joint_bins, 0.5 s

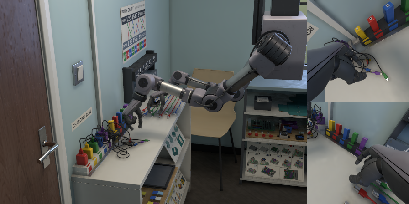R joints 21 -4 87 23 -67 -11, 610 -146 47, 6 34 -94, 96 25 15, 16, tips 21 25 125, 23 78 125, 5 34 76, -11 33 67, -26 33 61. L joints 38 -15 67 -25 -86 15, 623 176 91, -27 6 -96, -94 -22 25, 7, tips 21 -28 125, 22 -66 126, 5 -34 76, -11 -33 67, -26 -33 61. Torso joints 457. Base. Camera 126 1694 785, 24 -91 -34, -97 -25 -3

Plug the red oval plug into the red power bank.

128 128 128 128 128 128 42 128 128 128 128 128 128 128 128 128 128 128 128 128 128 128 118 128 144 135 136 49 20 128 128 128 128 128 128 128 128 128 128 128 128 128 128 128 128 128 128 128
